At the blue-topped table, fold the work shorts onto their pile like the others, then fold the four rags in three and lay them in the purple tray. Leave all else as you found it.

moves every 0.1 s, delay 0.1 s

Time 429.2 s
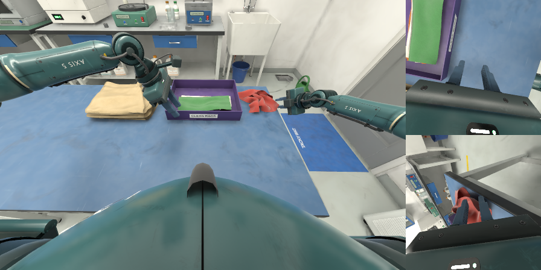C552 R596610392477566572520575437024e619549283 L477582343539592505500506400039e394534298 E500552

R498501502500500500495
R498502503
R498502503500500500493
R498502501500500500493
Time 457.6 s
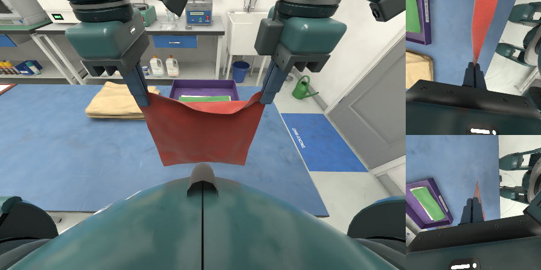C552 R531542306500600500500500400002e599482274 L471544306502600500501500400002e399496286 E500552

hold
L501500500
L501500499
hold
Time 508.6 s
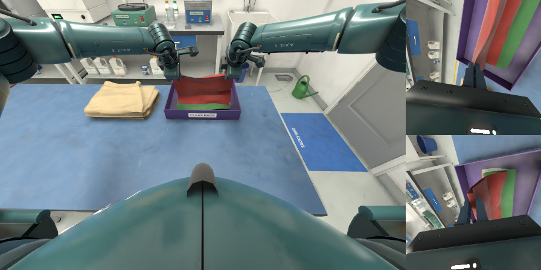C552 R526576395495578562501562421013e580516309 L473578394504578562501562422002e418521309 E500552

R500521520506500500500 L500522521506500500500
R500521520505500500500 L499522520505500500500
R499518513504500500500e492511503 L500517513504500500500
R500513504503500500500e495504502 L501512504504500500500
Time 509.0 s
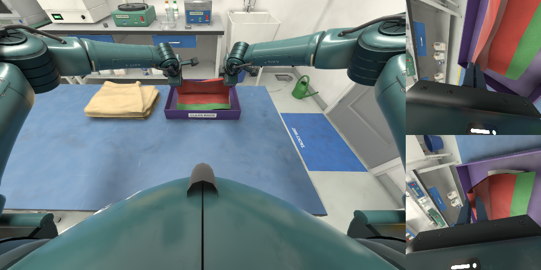C552 R526586404495573568500568427012e575523312 L473588403505573568500568427002e423527312 E500552

R500507490 L500508490502500500500
R500506479 L499506480
R501506479499500500500 L500505479499500500500
R501507484 L500507484
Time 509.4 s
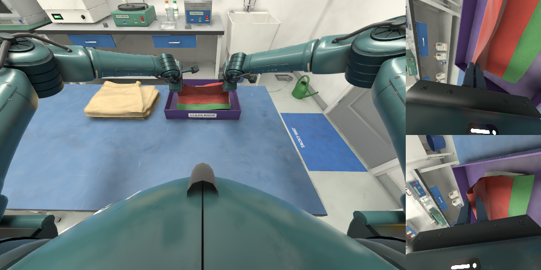C552 R526590401495571570500570429012e576523312 L473592401505571570500570429002e421529311 E500552

R500509487 L500509487499500500500
R500509487499500500500 L500509488
R500511489 L500510489499500500500
R500513491499500500500 L500513491
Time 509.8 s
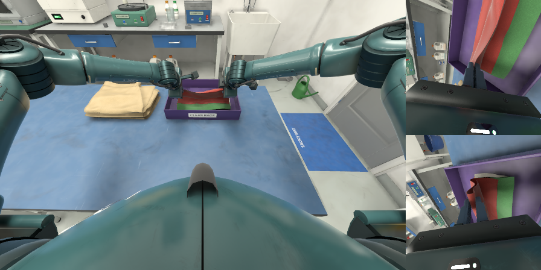C552 R526593395495572569500569428012e580523311 L473595394505572569500569428002e417529310 E500552

R500515492 L499515492499500500500
R500513492499500500500 L500514492
R500508495 L500508495
hold
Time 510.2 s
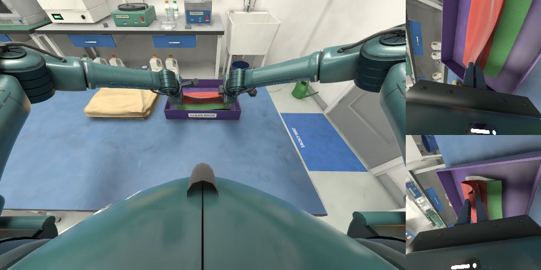C552 R526599391495573568501569427012e581525311 L473601391505573568500568427002e416531310 E500552

hold
R500500500
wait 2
R500502498499500500500 L500502498499500500500
R500503496498500500500 L500503497498500500500
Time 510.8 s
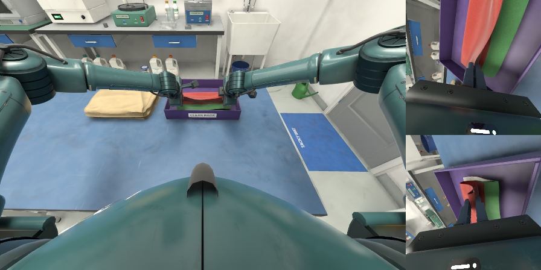C552 R526600391495573568500568427012e581526311 L473602390505573568500568427002e416532310 E500552

R500503497498500500500 L500503497498500500500
hold
hold
hold
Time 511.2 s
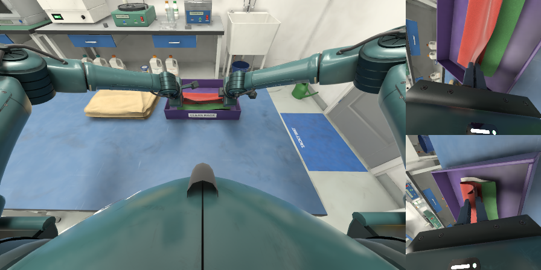C552 R526601390495574567500567426012e581526311 L473602389505574567500567426002e416532310 E500552

hold
R500500500499500500505 L500499500499500500506
R500499500499500500510 L500499500499500500512
R500498500499500500500 L500499500499500500500
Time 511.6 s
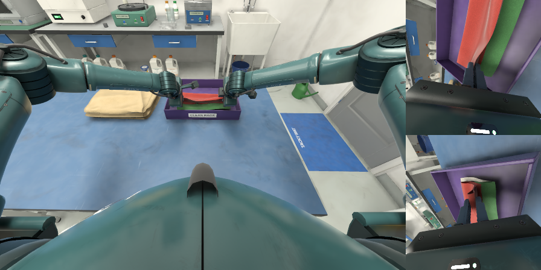C552 R526601390495575566501566425018e581526311 L473602389505575566500566425007e416532310 E500552

R500499499499500500500 L500500500499500500510
R500499500499500500500 L500499500499500500500
R501500499498500500500 L500499499498500500500
R500500496498500500500 L500500496498500500500
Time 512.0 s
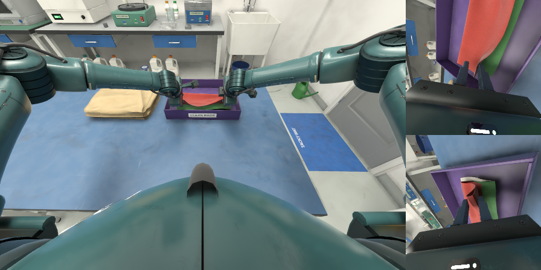C552 R526600389495576565501565424022e580525311 L473602389505576565500565424022e416531310 E500552

R500501493498500500500 L500501493498500500500
R500502491498500500500 L500502491498500500500
R500502490498500500500 L500502490498500500500
R500502490498500500500 L500502490498500500500
